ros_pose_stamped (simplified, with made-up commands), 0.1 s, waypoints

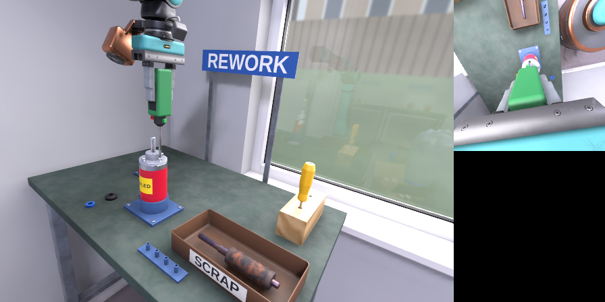R 554 379 1105, 0 0 -100, -91 -42 0, 42. Camera 415 -178 1168, 49 81 -32, 87 -49 9
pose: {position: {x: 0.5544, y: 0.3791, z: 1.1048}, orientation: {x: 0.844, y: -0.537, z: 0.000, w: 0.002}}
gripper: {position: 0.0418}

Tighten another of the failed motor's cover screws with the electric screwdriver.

pose: {position: {x: 0.5537, y: 0.3785, z: 1.0969}, orientation: {x: 0.843, y: -0.538, z: 0.001, w: -0.002}}
gripper: {position: 0.0318}
